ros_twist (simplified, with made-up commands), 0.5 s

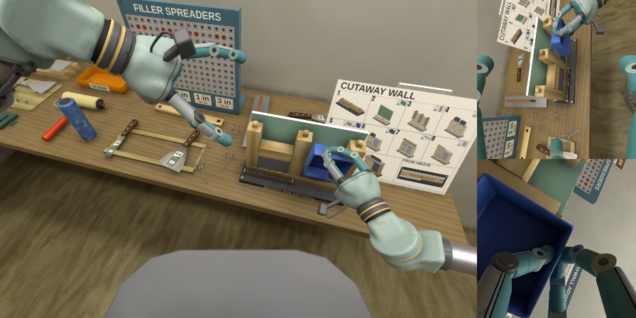R 472 -232 244, 95 31 0, 0 0 100, 1, tips 0 -10 146, 7 5 145, -5 4 146. L 423 38 440, 22 -71 -67, -97 -20 -10, 142, tips 0 82 147, 71 -41 147, -71 -41 147. Base. Head 0 52. Camera 101 -1 690, 62 0 -78, 0 -100 0

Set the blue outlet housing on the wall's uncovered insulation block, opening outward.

right_twist: {linear: {x: 0.004, y: 0.001, z: -0.006}, angular: {x: 0.00, y: 0.00, z: -0.01}}
right_gripper: {position: 0.000}
right_thumb: {thumb_x: 0.000, thumb_y: 0.000, thumb_z: 0.000}
right_index: {index_x: 0.000, index_y: 0.000, index_z: 0.000}
right_middle: {middle_x: 0.000, middle_y: 0.000, middle_z: 0.000}
left_twist: {linear: {x: 0.000, y: 0.000, z: 0.000}, angular: {x: 0.00, y: 0.00, z: 0.00}}
left_gripper: {position: 0.142}
left_thumb: {thumb_x: 0.000, thumb_y: 0.000, thumb_z: 0.000}
left_index: {index_x: 0.000, index_y: 0.000, index_z: 0.000}
left_middle: {middle_x: 0.000, middle_y: 0.000, middle_z: 0.000}
cmd_vel: {linear: {x: 0.000, y: 0.000}, angular: {z: 0.000}}
head: {pan: 0.00, tilt: 0.00}
